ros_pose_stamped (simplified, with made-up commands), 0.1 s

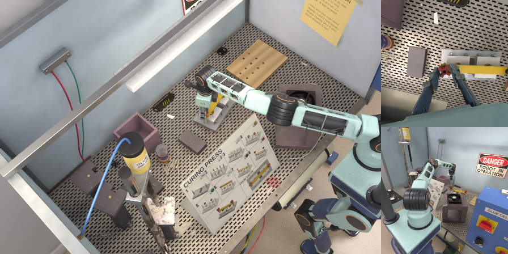R 686 236 109, 9 4 -100, 51 -86 1, 32. Base. Camera -115 907 1746, 42 -30 -86, -70 -71 -9
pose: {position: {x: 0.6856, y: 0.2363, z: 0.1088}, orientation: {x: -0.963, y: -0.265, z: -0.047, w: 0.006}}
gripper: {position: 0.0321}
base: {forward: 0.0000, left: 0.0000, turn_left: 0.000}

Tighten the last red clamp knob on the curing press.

pose: {position: {x: 0.6836, y: 0.2343, z: 0.1088}, orientation: {x: -0.964, y: -0.264, z: -0.040, w: 0.011}}
gripper: {position: 0.0000}
base: {forward: -0.0001, left: 0.0000, turn_left: 0.000}
